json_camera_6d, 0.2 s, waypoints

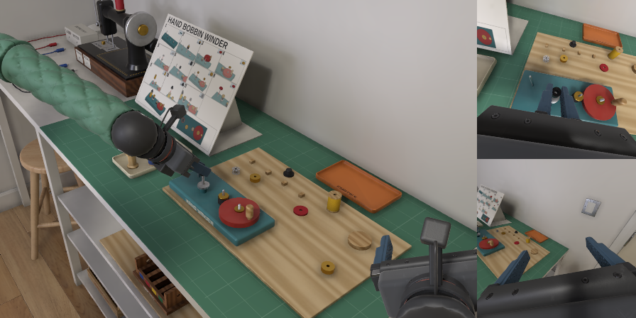R 247 101 610, 34 -36 87, 87 -22 -44, 110. L -83 22 1104, 57 34 74, 60 44 -67, 16. Camera 716, 1 -84 -54
{"right": {"position": [0.247, 0.101, 0.610], "rotation": [-0.350, -0.906, -0.239, 0.871, -0.221, -0.438], "gripper": 0.110}, "left": {"position": [-0.083, 0.022, 1.104], "rotation": [0.553, -0.832, -0.046, 0.603, 0.438, -0.666], "gripper": 0.016}}

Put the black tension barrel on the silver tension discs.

{"right": {"position": [0.247, 0.101, 0.610], "rotation": [-0.351, -0.905, -0.238, 0.871, -0.222, -0.438], "gripper": 0.110}, "left": {"position": [-0.083, 0.026, 1.107], "rotation": [0.553, -0.832, -0.046, 0.604, 0.438, -0.666], "gripper": 0.008}}
